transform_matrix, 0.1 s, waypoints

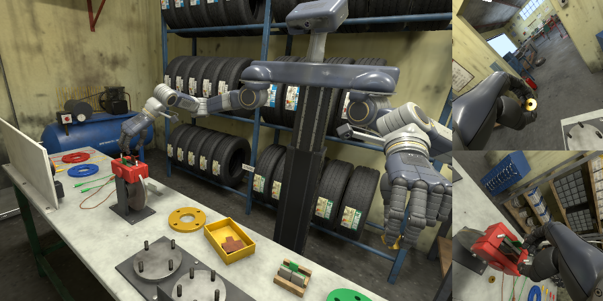R 464 -510 1065, -3 -37 -93, 100 -8 0, 26, tips 15 26 125, 23 67 126, 6 67 125, -10 41 64, -22 40 58. L 603 290 1153, 44 7 -90, -89 -12 -45, 19, tips 15 -30 124, 23 -64 125, 6 -63 125, -10 -43 56, -22 -42 51. Base. Camera 983 219 1379, -80 -49 -34, -53 84 5
right matrix: 0.080 0.996 -0.029 0.464 0.925 -0.085 -0.371 -0.510 -0.372 0.003 -0.928 1.065; gripper: 0.026; thumb: 0.015 0.026 0.125; index: 0.023 0.067 0.126; middle: 0.006 0.067 0.125; ring: -0.010 0.041 0.064; little: -0.022 0.040 0.058
left matrix: 0.137 -0.887 0.440 0.603 -0.991 -0.119 0.068 0.290 -0.008 -0.446 -0.895 1.153; gripper: 0.019; thumb: 0.015 -0.030 0.124; index: 0.023 -0.064 0.125; middle: 0.006 -0.063 0.125; ring: -0.010 -0.043 0.056; little: -0.022 -0.042 0.051
base: 0.000 0.000 0.000

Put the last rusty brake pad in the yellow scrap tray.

right matrix: 0.079 0.996 -0.032 0.465 0.925 -0.085 -0.371 -0.510 -0.372 0.000 -0.928 1.063; index: 0.023 0.067 0.125; ring: -0.010 0.040 0.065; little: -0.021 0.040 0.057
left matrix: 0.137 -0.888 0.440 0.603 -0.991 -0.119 0.067 0.290 -0.007 -0.445 -0.895 1.153; gripper: 0.004; thumb: 0.017 -0.044 0.120; index: 0.022 -0.055 0.123; middle: 0.006 -0.058 0.123; little: -0.021 -0.042 0.051
